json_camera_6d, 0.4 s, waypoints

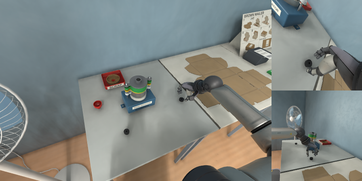R 259 29 699, 0 67 74, -38 -69 62, 43, tips 13 11 105, 20 67 105, 5 67 105, -8 34 56. Base. Head -22 48. Camera 580, 0 -67 -74
{"arm": {"position": [0.259, 0.029, 0.699], "rotation": [-0.927, 0.278, -0.252, -0.375, -0.689, 0.619], "gripper": 0.043, "thumb": [0.013, 0.011, 0.105], "index": [0.020, 0.067, 0.105], "middle": [0.005, 0.067, 0.105], "ring": [-0.008, 0.034, 0.056]}, "base": [0.000, 0.000, 0.000], "head": [-0.390, 0.832]}

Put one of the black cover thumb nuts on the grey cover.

{"arm": {"position": [0.259, 0.038, 0.710], "rotation": [-0.930, 0.273, -0.248, -0.369, -0.688, 0.625], "gripper": 0.033, "thumb": [0.013, 0.020, 0.104], "index": [0.020, 0.063, 0.105], "middle": [0.005, 0.062, 0.104], "ring": [-0.008, 0.034, 0.055]}, "base": [0.000, 0.000, 0.000], "head": [-0.388, 0.832]}
